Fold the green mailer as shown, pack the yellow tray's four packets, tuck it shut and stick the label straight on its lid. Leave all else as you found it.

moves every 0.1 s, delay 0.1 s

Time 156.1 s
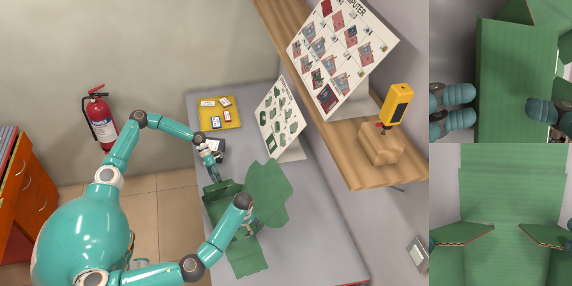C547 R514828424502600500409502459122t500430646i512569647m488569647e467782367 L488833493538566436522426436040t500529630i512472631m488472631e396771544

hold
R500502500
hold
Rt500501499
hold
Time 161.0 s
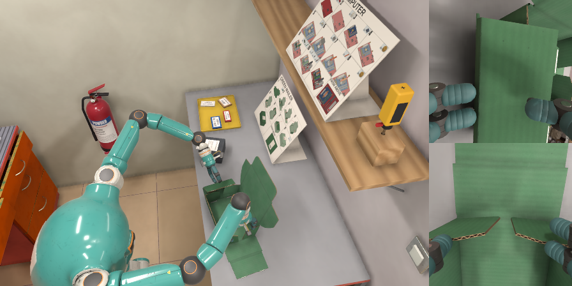C547 R512829425503600501409503460088t500446645i512553647m488549647e467783366 L488833493538566436522426436040t500529630i512472631m488472631e396771544

R498506499499499502500t500510500i500491499m500494500
R497507499t500517499i500485499m500489500
R497508499499499503500t500525498i500480499m500482499
R497508498499499503500t500524497i500482499m500482499
R497506499499499503500t500511499i500493499m500491499
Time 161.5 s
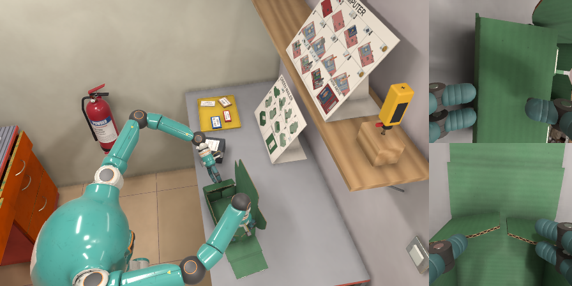C547 R511830425500600500409500458055t500465644i512536646m488537646e467784366 L488833493538566436522426436040t500529630i512472631m488472631e396771544

R498504499499499503500t500497501i500503500m500501500
Rt500489502i500508501m500507501
Rt500487502i500509501m500509501
Rt500486502i500507500m500509501
Rt500488502i500505500m500509501
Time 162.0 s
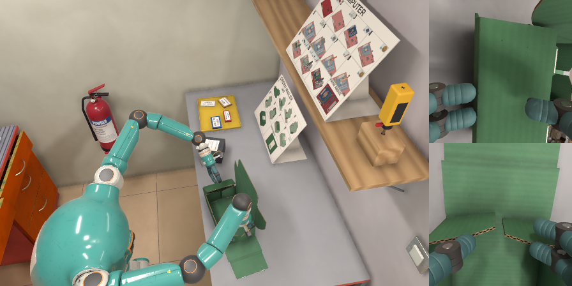C547 R511830425497600500410498458053t500467644i512539647m488535645e467784367 L488833493538566436522426436040t500529630i512472631m488472631e396771544

R500506499t500489501i500504500
Ri500503500m500508501
Rt500492501 L501501500
Ri500502500
Rm500506501
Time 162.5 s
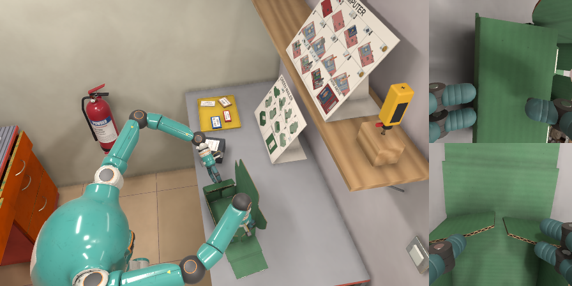C547 R511830425498600500409498458066t500459645i512544646m488540646e467784367 L488833493538566436522426436040t500529630i512472631m488472631e396771544

hold
Rt500495500
R500508500i500501500 L501501500499500500500
L502506497493500498500
L503511492489500496500
R501508500 L505508487
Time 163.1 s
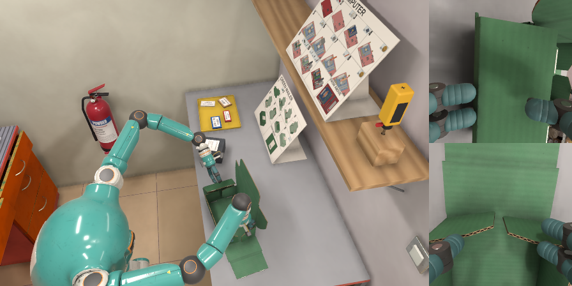C547 R510830425498600500410498458069t500457645i512545646m488542646e467784367 L488834492539563433521423440040t500529630i512472631m488473630e396773544

L507503480500500500500m500495504e511498496
R501509499499500501500 L508503476502501501500
R501509499 L509504478503500501500m500492505
R501509500 L507507485506500502500m500496502
L505509489509500503500
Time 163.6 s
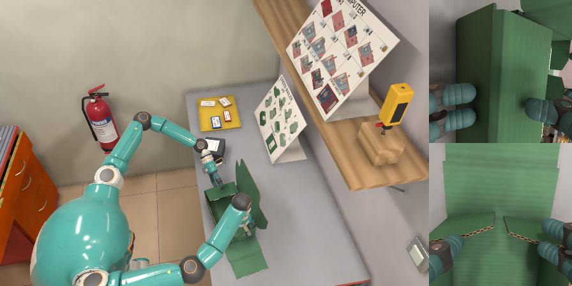C547 R511830425498600500409498458069t500457645i512545646m488543646e467784367 L491836484539560431520421442040t500529630i512472631m488472631e401773543

hold
L502502498502500501500m500501500
Lm500502499
Lm500503499
Lt500498499i500501499m500499500
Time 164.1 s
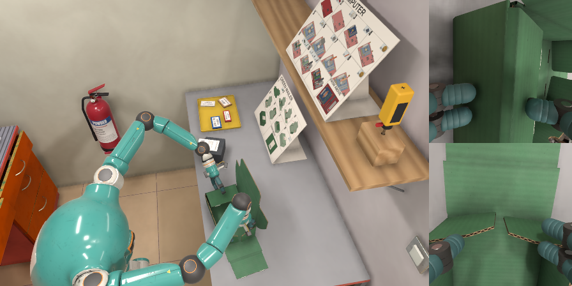C547 R511830425498600500409498458069t500458645i512545646m488543646e467784367 L492838480537568437522427435042t500529630i512472631m488469632e405771541

Lt500496498i500503499m500501500
hold
Lt500498499
Lt500499500m500502499
Li500503499
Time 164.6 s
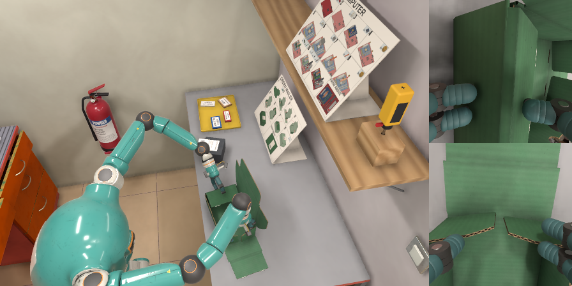C547 R511830425498600500409498458069t500458645i512545646m488543646e467784367 L492838480537568437522427435038t500526628i512473630m488469632e405771541

L502504499505499501500
L504508497514498503500
L506509496521497504500t500498500m500501499e521474482
L507509497523497503500t500499500i500500501m500500499
L508508499523496501500e522476478
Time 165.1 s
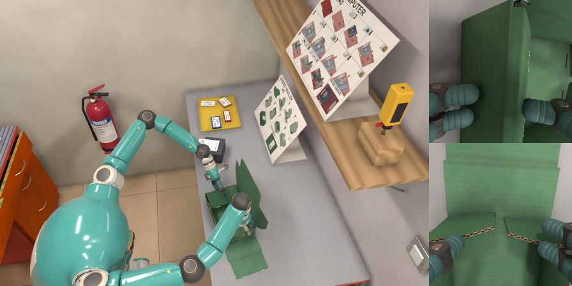C547 R511830425498600500409498458069t500458645i512545646m488543646e467784367 L493841480537579451526441424036t500526629i512475629m488470631e409765537

L508508500523495499500i500500501m500499500e521483479
L508508500524496498500t500501500e522490480
L509508501524497498500e523496481
L509509501523498498500e524502481
L509509501523498497500m500499500e525502478
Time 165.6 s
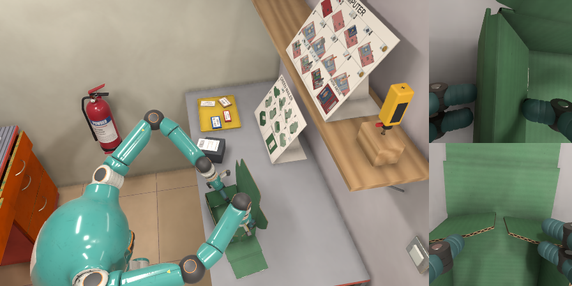C547 R511830425498600500409498458069t500458645i512545646m488543646e467784367 L497845481541591493531479407037t500526629i512474630m488470630e421757525

L507507501518499498500
L504504500508500499500
L502502500t500500501
hold
Li500501500
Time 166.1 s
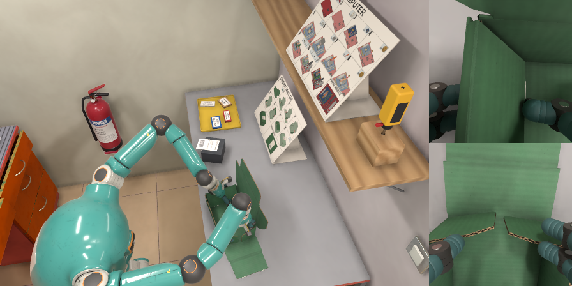C547 R511830425498600500409498458069t500458645i512545646m488543646e467784367 L499848482545588515532500405039t500527629i512473631m488469630e428757518

hold
L503501502501500497500t500497499i500504499m500502500
L506501504503500492500t500492497i500508498m500506499
L506500505503500492500t500490496i500509497m500508498
L503499504502500496500i500508497
L501499503t500494498i500508497m500505498
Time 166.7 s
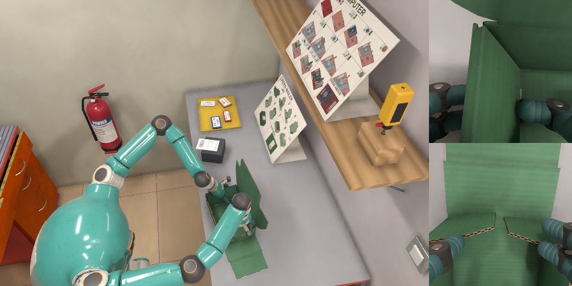C547 R511830425498600500409498458069t500458645i512545646m488543646e467784367 L501848483552584518532500405028t500521627i512477630m488474629e428758519

L500499503t500495499i500507498m500505499
L500499504500500500500t500495499i500507498m500505499
L500500504t500494498i500508498m500505499
L499501504t500493498i500508498m500505499
L499501504t500493498i500507499m500506499
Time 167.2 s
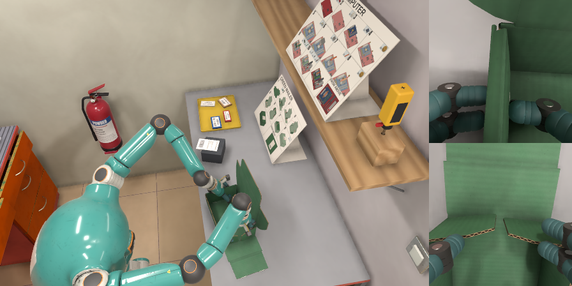C547 R511830425498600500409498458069t500458645i512545646m488543646e467784367 L501847485553583518532501405013t500514626i512485628m488482627e427758520

Lt500493498i500507499m500506499
L500500502t500493497i500507498m500505499
Lt500491497i500508498m500505500
Lt500491495i500509497
Lt500490495m500505499
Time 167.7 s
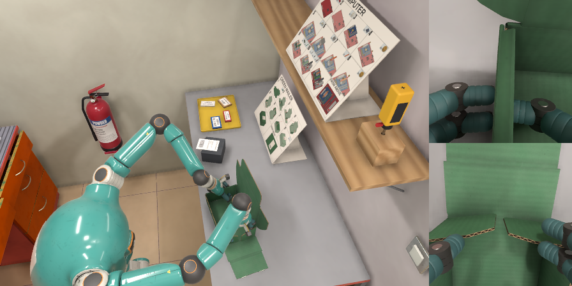C547 R511830425498600500409498458069t500458645i512545646m488543646e467784367 L500847485553583518532501405005t500511627i512489629m488488627e426758521

Lt500489494i500510495m500506497
L501501502501500497500t500494497i500505498m500503499
L502500503503500492500t500500499i500500499m500500499
L502499502504500489500t500502500i500498500m500498500
L503498502505500487500e502504500
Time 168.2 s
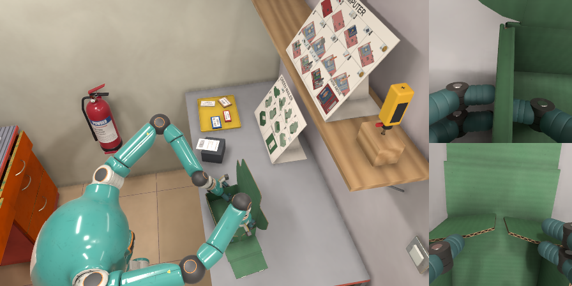C547 R511830425498600500409498458069t500458645i512545646m488543646e467784367 L501847486557579520532501405005t500511628i512489630m488488628e426759521

L503501501504500489500t500500499
L503505501m500501500
L503509501m500502500
L503512502
L503513502m500502500
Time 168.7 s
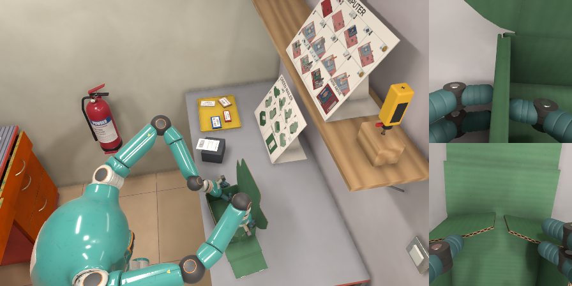C547 R511830425498600500409498458070t500457645i512545646m488543646e467784367 L502846486568570523532500405009t500513628i512487630m488487628e427761521

hold
Li500501499m500503499
hold
hold
L503511503t500499500m500500501
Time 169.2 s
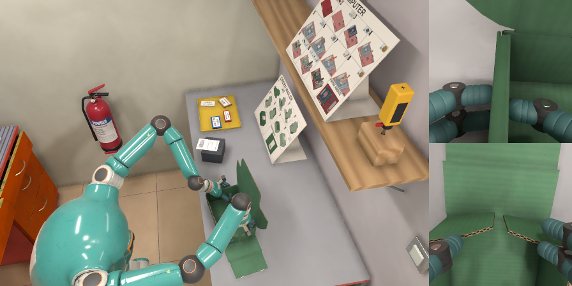C547 R510830425498600500409498458070t500457645i512545646m488542646e467784367 L502846486567571522532500405008t500513628i512487630m488487628e427761521

L502511503t500494498i500505498m500503500
L501510503t500490495i500509496m500507498
Lt500490494i500510495m500508496
L501511503t500489494i500510495m500509496
L502512503
L502513503i500510495
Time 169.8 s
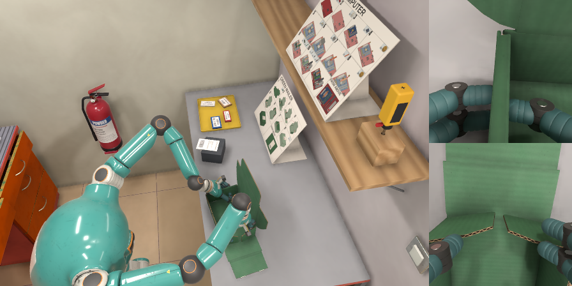C547 R511830425498600500409498458070t500457645i512545646m488542646e467784367 L502846486567571522532500405005t500510628i512488630m488488629e427761522

L502514504
hold
hold
hold
Lt500492496i500508497m500507498
L502514503t500494497i500507497m500505498
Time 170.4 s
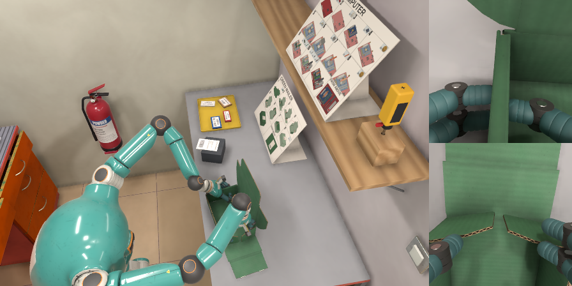C547 R510830425498600500409498458070t500457645i512545646m488542646e467784367 L502847486567571522532500405005t500510628i512488630m488488629e427761522

Lt500495498i500506498m500504499
Lt500496498i500505498
L502515503t500497499i500504499m500503500
hold
Lt500498499m500502500
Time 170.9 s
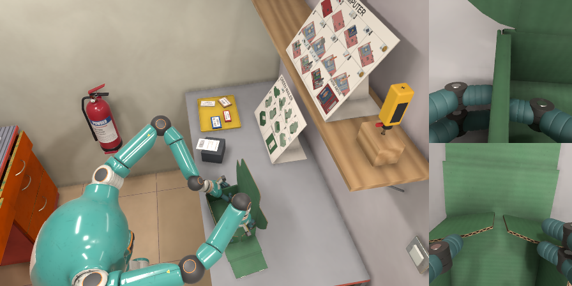C547 R510830425498600500409498458070t500457645i512545646m488542646e467784367 L502847486567571523532500405005t500510628i512488630m488488629e427761521

Li500503499
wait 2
Lt500495498i500506498m500505498
L502515504t500491495i500510496m500508496
L503516504t500490494i500511495m500510496
Lt500490494m500510496
hold
L503517504
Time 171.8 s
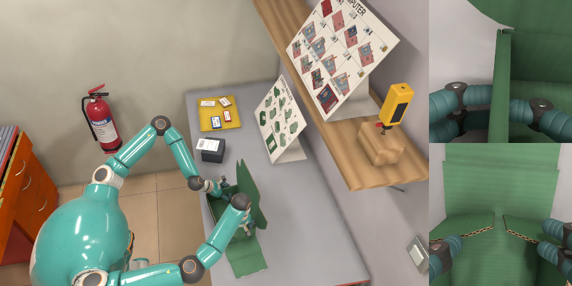C547 R510830425498600500409498458070t500457645i512545646m488542646e467784367 L502847486566571522532500405004t500510628i512488630m488488630e427761521

hold
hold
Lt500492496i500509496m500508497
Lt500494497i500507497m500506498
Lt500496498i500506498m500505498
Li500505498m500504498
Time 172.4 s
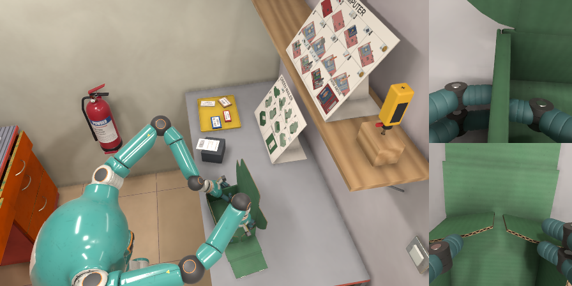C547 R510830425498600500409498458070t500457645i512545646m488542646e467784367 L502847486566571522532500405005t500510628i512488630m488488630e427761521

Lt500497499m500503499
Lt500498499i500504499
L503517504
Lm500503499
Lt500498500
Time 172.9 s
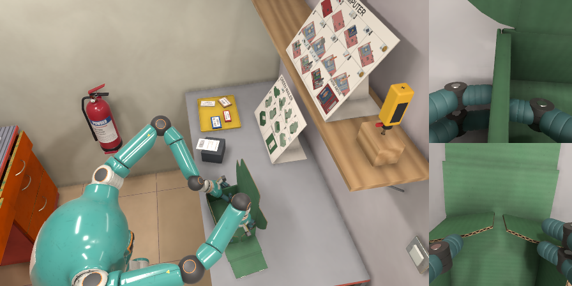C547 R510830425498600500409498458070t500457645i512545646m488542646e467784367 L502847486566571522532500405005t500510628i512488630m488487630e427761521

L503517504i500503499m500502500
Lt500499500
hold
hold
hold
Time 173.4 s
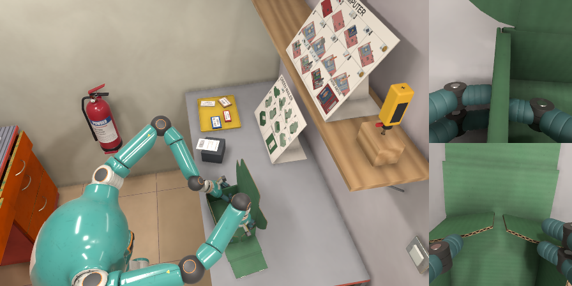C547 R510830425498600500409498458070t500457645i512545646m488542646e467784367 L502847486566572522532500405006t500510628i512488630m488487630e427761521

hold
L504510504
L504504504502501497500i500501500m500501500
L505498504t500501500i500499500m500499500
L505491503501501499500t500502500i500498500m500498500
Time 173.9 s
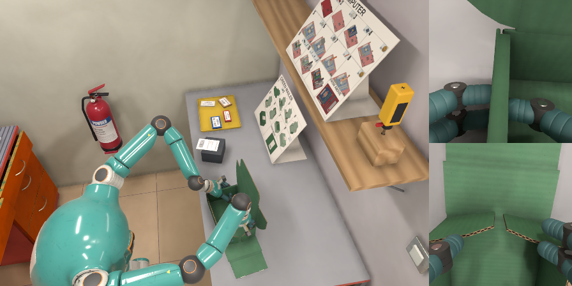C547 R511830425498600500409498458070t500457645i512545646m488543646e467784367 L502847486566571522531500405007t500511629i512487631m488487630e427761522

L500479502498500508500t500503500i500497500m500496500e490489504
L493470499494500517500t500504500i500496500m500495500e485481504
L488462496492500521500t500511500i500490500m500490500
L486459491492500521500t500521500i500483501m500483502
L489464479493499520500t500520505i500482505m500483505
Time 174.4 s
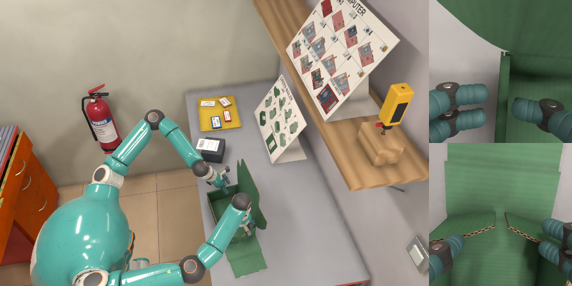C547 R511830425498600500409498458070t500458645i512545646m488543646e467784367 L499832486547587517531501405024t500520629i512480631m488479631e421754523

L493472468494498518500t500512505m500488505
L498488465495497515500
L502504470496498511500
L507524479498499506500e521506480
L511538486
